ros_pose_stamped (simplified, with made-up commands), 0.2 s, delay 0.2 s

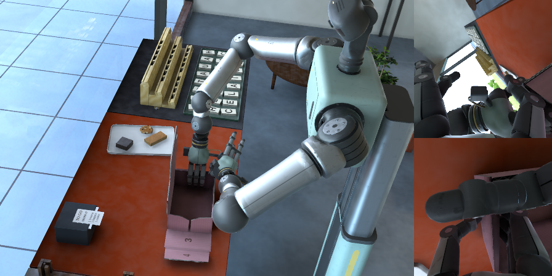R 466 -123 30, 0 24 -97, -4 97 24, 4, tips 0 -10 143, 23 11 146, 0 12 146, -23 12 146. L 384 -169 127, 19 -95 -24, 55 31 -78, 83, tips 0 50 145, 23 -97 134, 0 -51 146, -23 -101 130. Base. Camera 367 1333 1344, 4 -80 -60, -99 -11 8
right_pose: {position: {x: 0.4661, y: -0.1231, z: 0.0304}, orientation: {x: -0.020, y: 0.992, z: 0.123, w: 0.000}}
right_gripper: {position: 0.0039}
right_thumb: {thumb_x: 0.0000, thumb_y: -0.0096, thumb_z: 0.1429}
right_index: {index_x: 0.0230, index_y: 0.0115, index_z: 0.1455}
right_middle: {middle_x: 0.0000, middle_y: 0.0119, middle_z: 0.1457}
right_ring: {ring_x: -0.0230, ring_y: 0.0125, ring_z: 0.1459}
left_pose: {position: {x: 0.3835, y: -0.1687, z: 0.1274}, orientation: {x: 0.174, y: 0.769, z: -0.562, w: 0.250}}
left_gripper: {position: 0.0829}
left_thumb: {thumb_x: 0.0000, thumb_y: 0.0495, thumb_z: 0.1453}
left_index: {index_x: 0.0230, index_y: -0.0967, index_z: 0.1343}
left_middle: {middle_x: 0.0000, middle_y: -0.0511, middle_z: 0.1465}
left_ring: {ring_x: -0.0230, ring_y: -0.1014, ring_z: 0.1303}
base: {forward: 0.0000, left: 0.0000, turn_left: 0.000}

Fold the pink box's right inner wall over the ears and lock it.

right_pose: {position: {x: 0.4675, y: -0.1226, z: 0.0296}, orientation: {x: -0.019, y: 0.992, z: 0.123, w: -0.001}}
right_gripper: {position: 0.0002}
right_thumb: {thumb_x: 0.0000, thumb_y: -0.0056, thumb_z: 0.1410}
right_index: {index_x: 0.0230, index_y: 0.0090, index_z: 0.1450}
right_middle: {middle_x: 0.0000, middle_y: 0.0089, middle_z: 0.1452}
right_ring: {ring_x: -0.0230, ring_y: 0.0095, ring_z: 0.1454}
left_pose: {position: {x: 0.3847, y: -0.1579, z: 0.1193}, orientation: {x: 0.155, y: 0.772, z: -0.569, w: 0.235}}
left_gripper: {position: 0.1123}
left_thumb: {thumb_x: 0.0000, thumb_y: 0.0787, thumb_z: 0.1366}
left_index: {index_x: 0.0230, index_y: -0.1006, index_z: 0.1308}
left_middle: {middle_x: 0.0000, middle_y: -0.0508, middle_z: 0.1465}
left_ring: {ring_x: -0.0230, ring_y: -0.1041, ring_z: 0.1276}
base: {forward: 0.0001, left: 0.0000, turn_left: 0.000}
